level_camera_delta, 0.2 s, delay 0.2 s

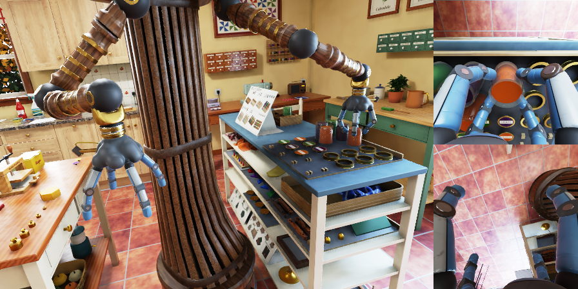R -281 350 632, 0 100 0, 73 0 68, 195, tips 0 -110 179, 109 0 179, 0 109 179, -109 0 179. L 668 414 1247, 0 100 0, 86 0 -52, 61, tips 0 41 179, 39 0 178, 0 -40 178, -42 -1 179. Base. Camera 505, -3 33 94, 100 9 0

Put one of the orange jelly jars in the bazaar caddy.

R500500500500500500500m500500500 L499452503500500500485t500481492i474500488m499528487r531502486 B500500500
